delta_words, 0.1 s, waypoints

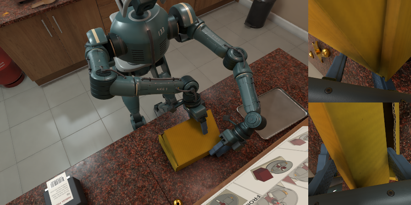R 157 734 360, 27 90 -33, -38 42 82, 88. L 226 796 256, -63 70 -35, 72 69 8, 40. Base. Camera 849, -4 84 55, 100 5 0

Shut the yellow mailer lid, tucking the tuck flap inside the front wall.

R left 3 down 8 tipaway 10 tipleft 5 close 9 L right 0 tipaway 0 B500499500
